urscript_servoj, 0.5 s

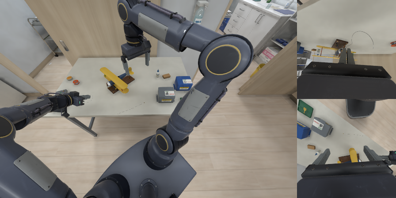R joints 7 4 19 82 -21 98 10, 393 -269 355, 0 0 -100, 0 100 0, 110. L joints -20 47 -22 86 -117 -39 76, 615 20 121, 36 -65 -67, 87 49 0, 3. Torso joints 469. Camera 30 -46 673, 45 -37 -81, -63 -78 0
servoj([0.1300, 0.0779, 0.3394, 1.4230, -0.3712, 1.7112, 0.1699]) # right
rq_move(0) # right
servoj([-0.3525, 0.8176, -0.3781, 1.5003, -2.0422, -0.6883, 1.3268]) # left
rq_move(249) # left
set_torso([0.469])

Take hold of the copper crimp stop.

servoj([-0.3428, 0.8256, -0.3887, 1.4733, -2.0529, -0.7099, 1.3378]) # left
rq_move(255) # left
